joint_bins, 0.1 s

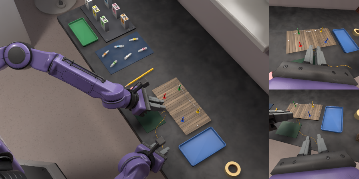R joints 123 95 52 120 60 48 5, 539 -375 818, 71 19 -68, 26 -97 0, 24. L joints 100 -22 60 48 59 42 57, 647 -240 815, 71 -37 -59, -46 -89 0, 13. Torso joints 577. Camera 179 -735 2010, 31 43 -85, 79 -62 -3

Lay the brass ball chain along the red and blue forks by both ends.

126 127 125 127 124 122 134 65 122 129 134 126 119 129 126 35 128
